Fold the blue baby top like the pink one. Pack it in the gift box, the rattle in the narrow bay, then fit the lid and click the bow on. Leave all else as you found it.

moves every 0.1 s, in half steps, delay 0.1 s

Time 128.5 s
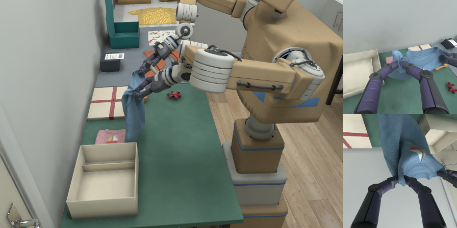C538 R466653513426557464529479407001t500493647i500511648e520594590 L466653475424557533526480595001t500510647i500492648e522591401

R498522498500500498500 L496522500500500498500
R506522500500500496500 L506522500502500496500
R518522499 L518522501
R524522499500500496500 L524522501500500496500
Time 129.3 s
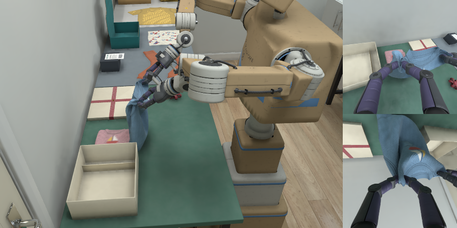C538 R470664513429561464528477407001t500493647i500511648e518600590 L469664475427560533525478594001t500510647i500492648e521597400

R524522501500500494500 L524524501500500496500e496508506
R528526501500498494500 L528526501500500496500
R532528501500498496500 L532526501500500494500
R534528501500500496500 L536528499502502494500
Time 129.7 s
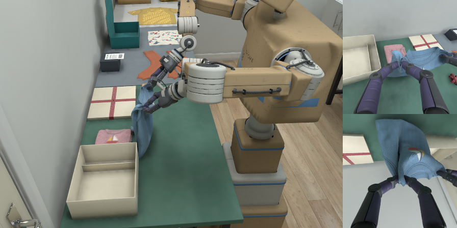C538 R475670513432563464527476407001t500493647i500511648e518603590 L474670475430563533524478594001t500510647i500492648e520599402

R536528499500500494500 L536528499502502494500
R536526499500498494500 L536528499502500494500
R538528501500498494500e496516500 L536528501500500494500
R536528503500500494500e498516496 L536528503500502494500
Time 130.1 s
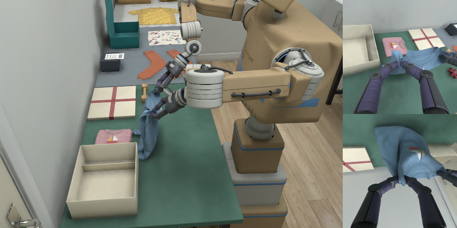C538 R482677513434566463527474407001t500493647i500511648e517607590 L481676475433566534524475594001t500510647i500492648e519603402

R536528501500500494500e496520496 L536528503
R536530499500498494500e500524500 L536530501502500496500
R536528499498498496500e502524504 L536530501502500494500
R536528499498500496500e500526500 L534528501502502494500
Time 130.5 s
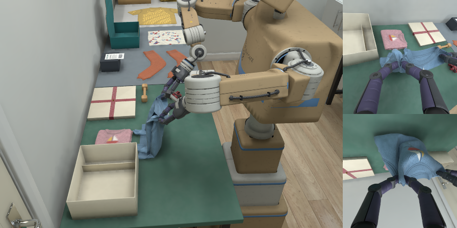C538 R489684513438568462526473407001t500493647i500511648e517611589 L488683475435568535524474594001t500510647i500492648e518608403

R536528501500500494500 L534528501500502494500
R536528501500498494500 L536528499500500494500
R534526501500498494500 L534524501502500496500
R522514499 L522514501
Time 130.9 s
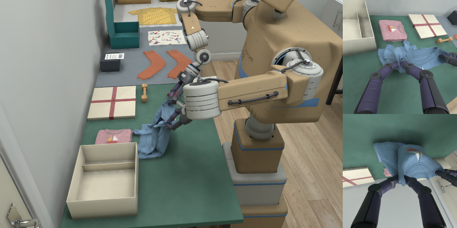C538 R496690513440570461526471408001t500493647i500511648e517616589 L495690475439571536523473593001t500510647i500492648e518613403

L510504500
L504498500
R502496500
hold
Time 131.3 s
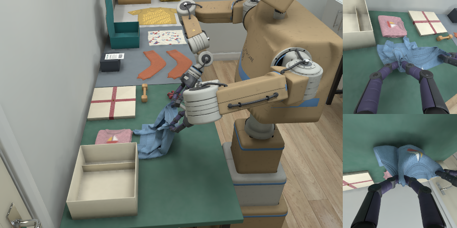C538 R498693513442571461526471408001t500493647i500511648e517618589 L498693475439571536523472593001t500510647i500492648e518616403

hold
R502496498 L502496500
hold
hold
L502496500
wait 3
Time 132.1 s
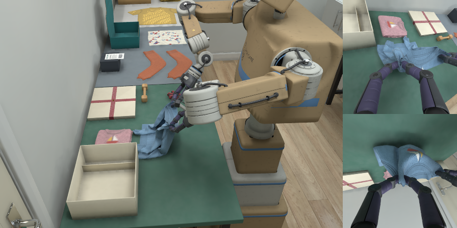C538 R498693513442571461526471408001t500493647i500511648e517618589 L498692475439571536523472593001t500510647i500492648e519615403

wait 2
R518508499498500496500 L518508501500502494500
R532520501498500492500 L534520501502502490500
R540526501498498490500 L540526501504502490500
R540526501498498488500 L540526501504502490500
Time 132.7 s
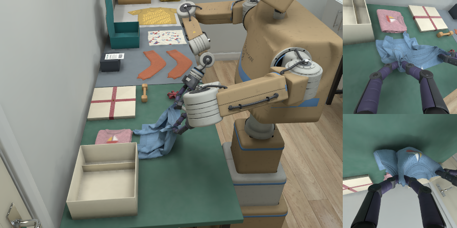C538 R502696513444573460525469408001t500493647i500511648e518621589 L502696475443573537522470593001t500510647i500492648e519617402

R540528501498498488500 L540526499502502488500
R540526501498498488500 L540526501502502488500
R538526501498498488500e508520512 L538528501504502488500
R538526501498498488500 L538528499504502488500
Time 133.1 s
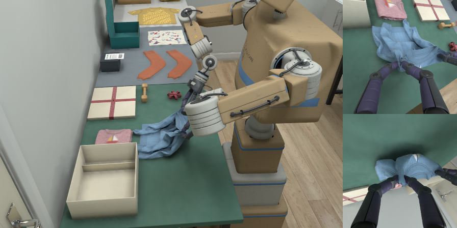C538 R511702513451577458523465409001t500493647i500511648e520627592 L510702475450577539521467592001t500510647i500492648e520623400

R538526501498498488500 L538526499504502490500e512520490
R538526501498498490500 L538526501504502490500e510520494
R536524501498498492500 L534522501502500492500e510524494
R532520501 L532518501500500494500e510526496
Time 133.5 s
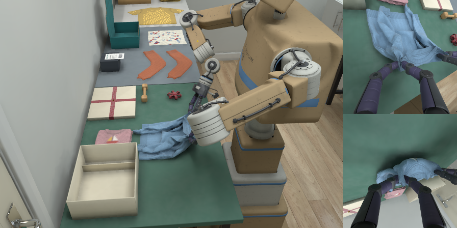C538 R519709513459580456521462410001t500493647i500511648e523634595 L519709475457580541519463591001t500510647i500492648e523630397

R528516501500500496500 L530516501500500496500e510524496
R530516501500500496500 L530518501500500496500e510526496
R530516499500500496500 L528518499500500496500e510524496
R530516501 L528516501e510522496
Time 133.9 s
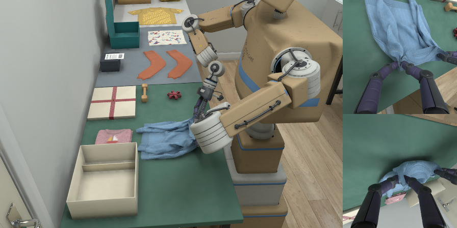C538 R525713513461581456520461410001t500493647i500511648e525638596 L524713475459582541518463591001t500510647i500492648e525634397

R528516501500500496500 L530516501502500498500
R530516501 L530516501502500496500
R530516499500500496500 L528516499500500496500
R528516501 L528516501500500496500e518528491
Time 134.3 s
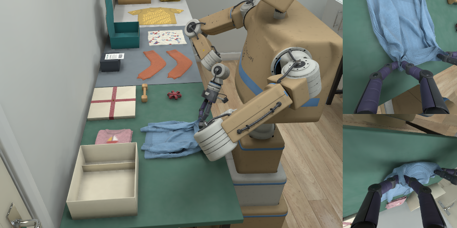C538 R531717513463582457519461410001t500493647i500511648e528643597 L530717475461582541516462591001t500510647i500492648e527640395

R518510501 L520510501e516524489
hold
hold
hold
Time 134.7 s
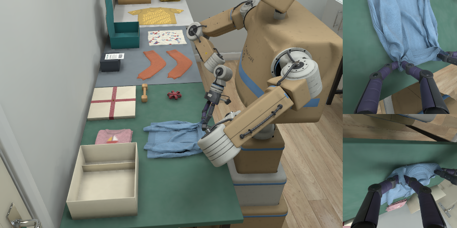C538 R533719514464582457519461410001t500493647i500511648e531647598 L533719475462583541516462591001t500510647i500492648e530644394

hold
hold
R504500500
L502500498
hold
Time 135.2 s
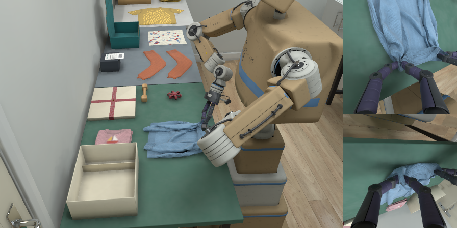C538 R533719513464582456518461410001t500493647i500511648e531647598 L533719475462583541516462591001t500510647i500492648e530644394

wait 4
Rt500511494i500480490 Lt500488493i500519490
Rt500493498i500500496 Lt500504498i500498497
Rt500481499i500517498 Lt500518499i500481499
Rt500478500i500521499 Lt500521500i500476500
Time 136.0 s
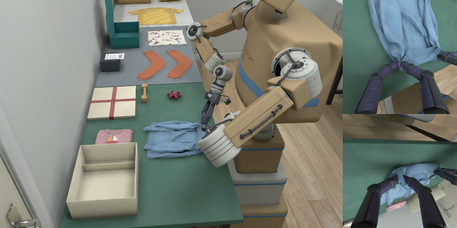C538 R533719513464582456519461410002t500491646i500510647e531647598 L533719475462583541516462591002t500511646i500492647e530644394

Rt500482501i500519501
Rt500492500i500509500 Lt500506500i500491500
Rt500498500i500503500
hold
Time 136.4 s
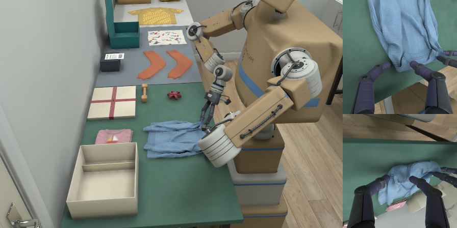C538 R533719513464582456519461410045t500469646i500530646e531647598 L533719475462583541516462591045t500532646i500470647e530644394

R500490508500500498500 L502488494500500498500
R499478516500500494500 L499476486500500496500
R499472520500500494500 L497470480500500494500
R499472522502500494500 L497472478500500494500
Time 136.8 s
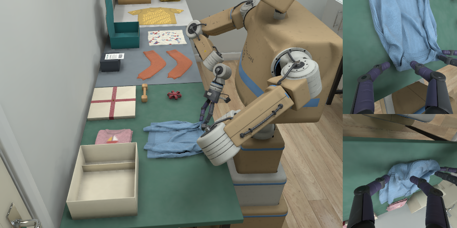C538 R533717515465583456518460410045t500469646i500531646e530644599 L532717474464583541515462591045t500531646i500470647e529641393

R497470522502500494500 L497472476500500494500
R497470522502500492500 L497470476500500494500
R499480518 L499478484
L502492494498500498500
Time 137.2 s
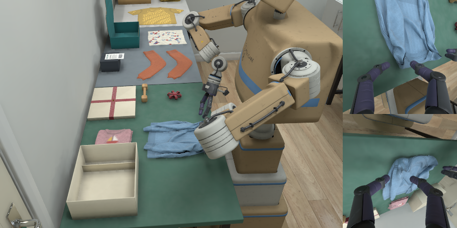C538 R532711519469584456516459410045t500469646i500531646e525634600 L532711469467585542514461591045t500531646i500470647e527632391

hold
hold
L502498500
hold
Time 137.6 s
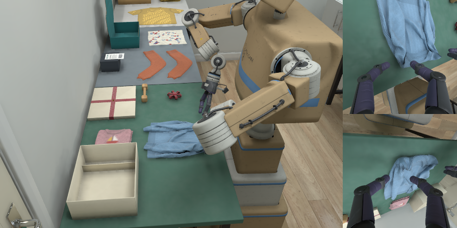C538 R532710521470585457516460410045t500469646i500531646e525632600 L532710468468585541513461591045t500531646i500470647e526630391

hold
R502498498
hold
hold
hold
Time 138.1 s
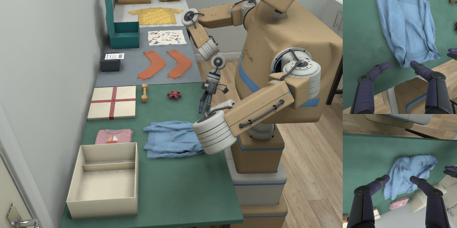C538 R532710520470585457516460410045t500469646i500531646e524632599 L532710468468585541513461591045t500531646i500470647e525630392

R492484500504500494500e469448469 L478482497494498496500
R478474505510502488500 L454468490488496494500
R470470511515504483500 L439462484484494495500
R472470513517504483500 L441462482482494493500e477404541
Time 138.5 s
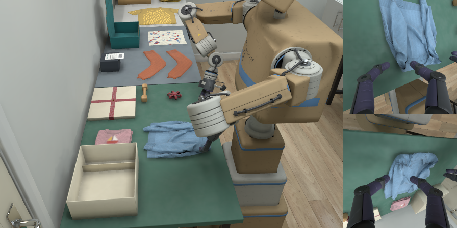C538 R529707521474588460513462408045t500469646i500531646e520623594 L525706467470588536511466593045t500531646i500470647e521621397

R472470511515504485500 L445460484482494493500
R474472509515504485500 L446462490482494495500
R482482501514502488500 L444482506486496498500
R488490494510500490500 L441500522488496500500
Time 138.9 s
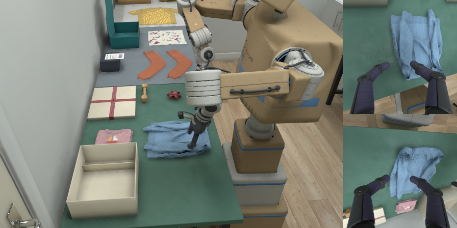C538 R523701523484595472506472404045t500469646i500531646e516605585 L511699464472593523505478597045t500531646i500470647e518602405

R490496490508500492500 L441510532490496502500
R492498490508500494500 L441510534492498504500
R494498488508500494500 L441512532492498506500
R494496488508500492500 L441512532490496506500
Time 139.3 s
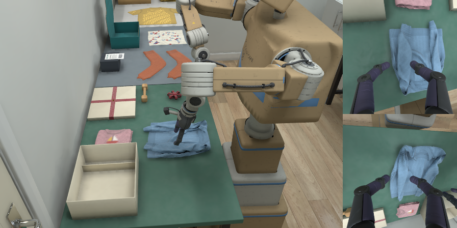C538 R521701522489597476505477403045t500469646i500531646e515604582 L499702470470594516504484599045t500531646i500470647e516603413

R492496488508502492500 L443510532490496504500
R492496488508502494500 L441510534492498504500
R492498488508500494500 L441510532492498506500
R494498490508500494500 L447510528492498506500
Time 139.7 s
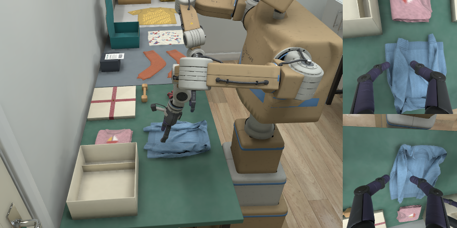C538 R519701519494598482503482402045t500469646i500531646e514602576 L486705477468594509502491600045t500531646i500470647e515606426

R498496494506500496500 L467506519494498504500
hold
hold
R502498498
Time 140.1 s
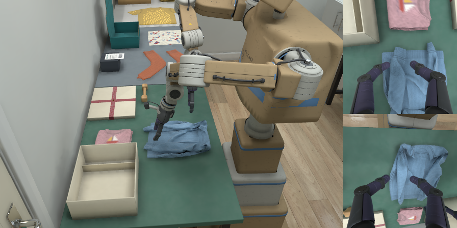C538 R518701519497599485502485401045t500469646i500531646e514601573 L480706480466594505501495600045t500531646i500470647e516609434

hold
hold
R504502492t500505500i500496500 L496510512500512504500t500488500i500511500
R503508484502500498500 L493522526498522506500t500496499i500506499
R503510482504500498500t500505500i500496500 L491526534496526508500t500497500i500504500
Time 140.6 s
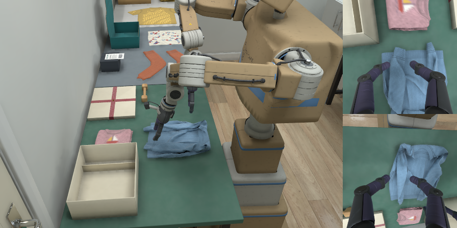C538 R518701518497599485502485401043t500470646i500530646e514602572 L480707481465593507504494600040t500528646i500472647e516609434

R501508482504500498500t500503500i500496500 L489526534496528508500t500495500i500505500
R501508482504500498500t500504499i500495499 L491526534498530508500t500496500e505534516
R503508482504500498500t500501500i500498500 L491526534498528508500i500502500e504544508
R503510480504500498500t500505499i500494499 L489528532498528510500t500494498i500509497e506544508
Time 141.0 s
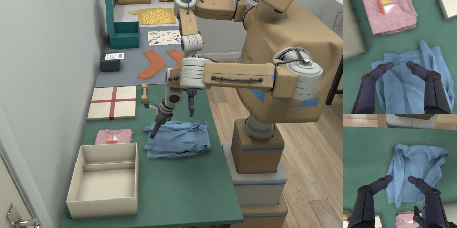C538 R518704514499599488502488401032t500476646i500525646e513604567 L477713489462592512525498597026t500522646i500479647e517615439

R503510480504500498500t500499501i500500501 L491528530498526508500t500499500i500501500e506544512
R501506482504500498500i500501501 L495518518500516506500t500496499i500507498e506532504
R503508482 L502516506t500501501i500497501e504526498
R503508482502500498500t500499500 L502512498
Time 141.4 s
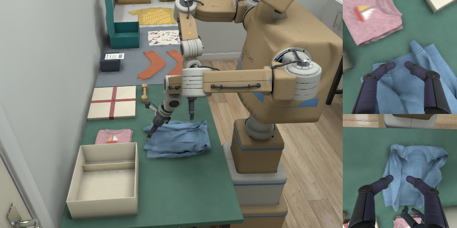C538 R518707510501600491502491400030t500477646i500523646e513606560 L475720495460590517541501591018t500519645i500484645e518623441

R503510482504500496500 L504514498
R501508482 L502510500
R501508482504500498500 L502512500e504520502
R501510482504500498500 L502512500e504524502
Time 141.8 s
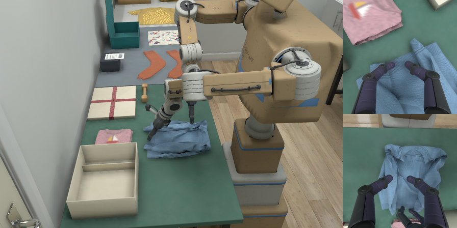C538 R518709506504600493502493400031t500476646i500523647e514608555 L475723495460590518541500591021t500519646i500481646e518626441

R503510482504500496500 L502512498e504522502
R505508480 L496506498e504514504
R505506480502500498500 L488502498e504510506
R503506480502500498500 L484502499i500500501
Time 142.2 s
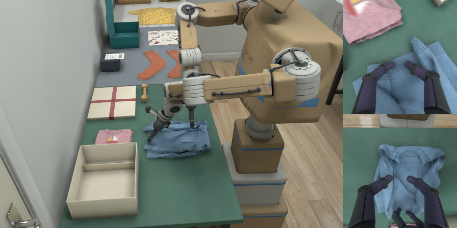C538 R519711503506600496502496400031t500476646i500523647e514610550 L474725495460590518541500591021t500519646i500481646e519629441

R503506478502500496500 L484502499
R503506478502500496500 L482500497
R503506480502500498500 L484502497t500501501
R503506480502500498500 L484502499i500497502
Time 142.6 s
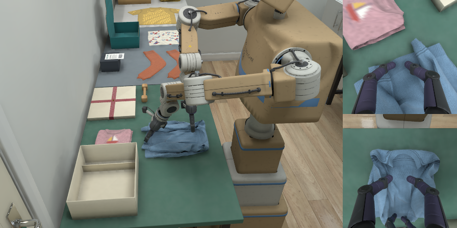C538 R519713498509600497501497400031t500476646i500523647e516612544 L471725495460590518541500591019t500519646i500483646e520630442

R505506480502500498500 L486502499t500502501
R506502488502500498500 L490502498
Li500496501
hold
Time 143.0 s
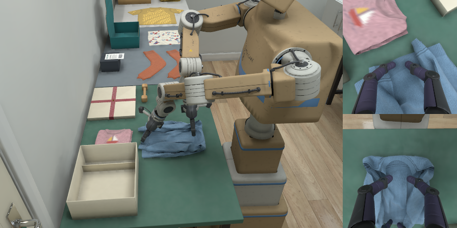C538 R520715494511599499502499400031t500476646i500523647e517614539 L467725495460590518541500591020t500520646i500483647e520631444

hold
Li500496501
R500498500 Lt500501500i500496501
R500498502
Li500496501
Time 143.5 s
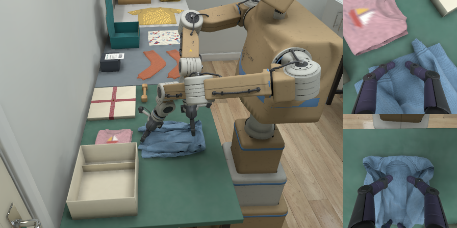C538 R519715494511599499501499400031t500476646i500523647e517614539 L467725495460590518541500591021t500520646i500482646e520631444

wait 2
Li500495502
R508512502
R518538505
R520544505e504542500 Lt500500501
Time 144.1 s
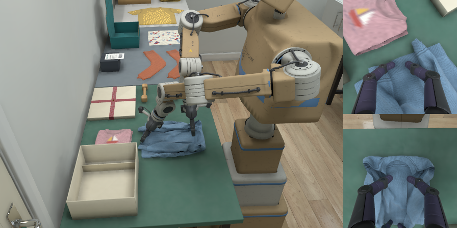C538 R520716495511599499501499400031t500476646i500523647e517615539 L467725495460590518541500591022t500520646i500481646e520631444

R512528504e502534502
R504516502e502518500
R500512500
R502508500 Lt500501500
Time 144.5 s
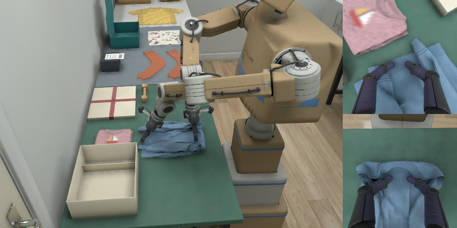C538 R522723495511599499501499400031t500476646i500523647e518622539 L467725495460590518541500591022t500519646i500481647e520631444

Li500496501
hold
hold
hold
R510498502
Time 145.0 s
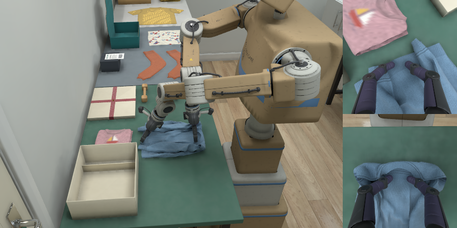C538 R522724495511599499501499400031t500476646i500523647e518622539 L467725495460590518541500591022t500520646i500481647e520631444

R518498501500500498500
R522498501
R524498501500500498500
R522498501500500498500 Li500497501
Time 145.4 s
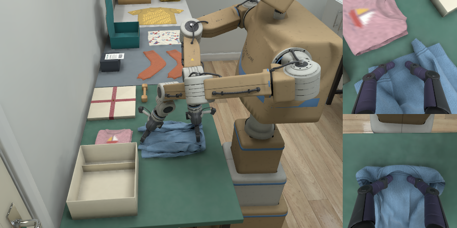C538 R526724495512599499501499400031t500476646i500523647e518623540 L467725495460590518541500591022t500520646i500481647e520631444

R522498501500500496500
R522498501t500499499
R524498499
R524498499500500498500
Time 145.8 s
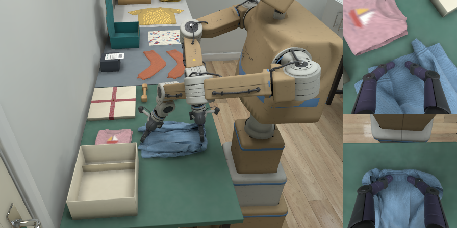C538 R530724496514599499501499400031t500475646i500523647e518624540 L467725495460590518541500591022t500520646i500481647e520631444

R524498501500500496500
R522498501i500501500
R520498501t500500501
R514498499
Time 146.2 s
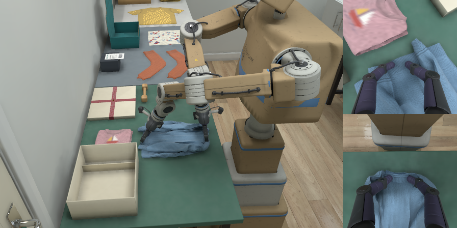C538 R535724495515599499502499400032t500475645i500524647e518624540 L467725495460590518541500591022t500520646i500481647e520631444

hold
hold
R502498502
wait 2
R508498500500500498500 Li500498501
R516498501500500496500
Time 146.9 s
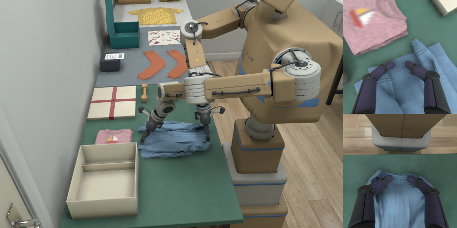C538 R536724496515599499502499400032t500475646i500524647e518625540 L467725495460590518541500591022t500520646i500481647e520631444

R520498501500500496500
R520498501502500496500
R520498499502500496500
R520500499500500496500
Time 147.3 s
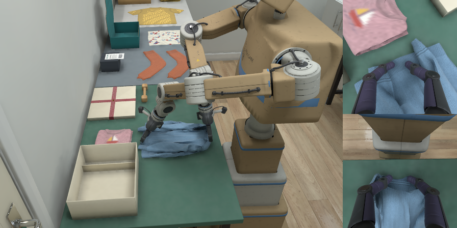C538 R540724496519598500502499400032t500475646i500524647e519626540 L467725495460590518541500591022t500520646i500481647e520631444

R522500501
R520498501500500496500
R520498501500500494500
R520498501500500494500
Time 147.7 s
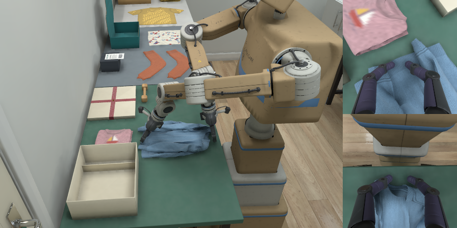C538 R543724496521598499502499400032t500475646i500524647e519627540 L467725495460590518541500591022t500520646i500481647e520631444

R522500501500500494500
R520498499500500494500
R516486499e498490498
R510474502500500498500
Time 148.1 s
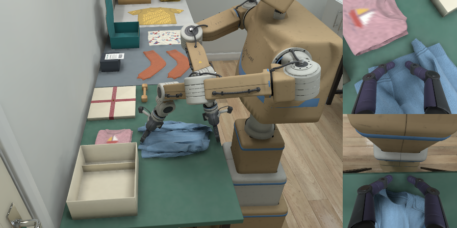C538 R547725496525597499502499400032t500475646i500524647e519628540 L467725495460590518541500591022t500520646i500481647e520631444

R506470502
R504472502
R502480500
hold
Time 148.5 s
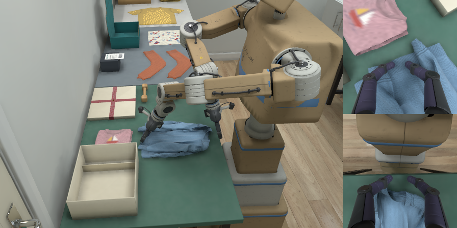C538 R549719496526597499502499400033t500475646i500524647e518624541 L467725495460590518541500591022t500520646i500481647e520631444

Li500499501
hold
R500494504 L504498498
R493474518496500504500 L506484494500496500500t500499500
R483452533490502510500 L508466490500494500500
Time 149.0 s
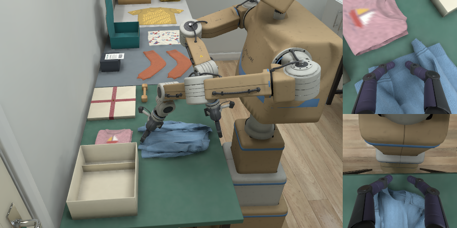C538 R549718496526597499502499400033t500475646i500524647e518624541 L467725495460590518541500591022t500520646i500481647e520631444

R477440539488502512500 L510454488500494500500
R473442541490502510500 L510456488498492500500i500501499
R459460537495500514500 L509466484498492498500t500501500
R443480532497498516500 L507478482500492498500
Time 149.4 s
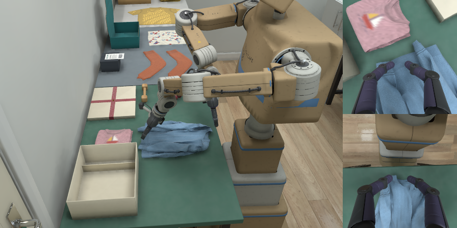C538 R544707503518598492500491400033t500475646i500524647e514616554 L468717493458590516537501593022t500519646i500480647e518625440

R435488530499498518500e495474536 L507486482500490498500
R431490530501498520500e495472532 L505486482500490500500
R433490530501498520500e499474530 L507484482500490500500
R433488530499498520500 L509484480500490498500
